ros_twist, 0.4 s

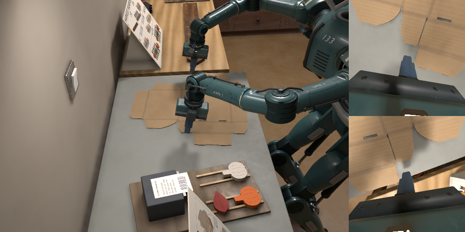R 564 -280 45, 16 -2 -99, 98 -8 16, 0. L 599 146 47, 18 -1 -98, -98 8 -19, 0. Base. Camera 606 1173 927, 3 -78 -62, -100 0 -5

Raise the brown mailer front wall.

right_twist: {linear: {x: -0.022, y: 0.003, z: -0.073}, angular: {x: 0.00, y: 0.00, z: 0.00}}
right_gripper: {position: 0.000}
left_twist: {linear: {x: -0.024, y: 0.003, z: -0.072}, angular: {x: 0.00, y: 0.00, z: 0.00}}
left_gripper: {position: 0.000}
cmd_vel: {linear: {x: 0.000, y: 0.000}, angular: {z: 0.000}}
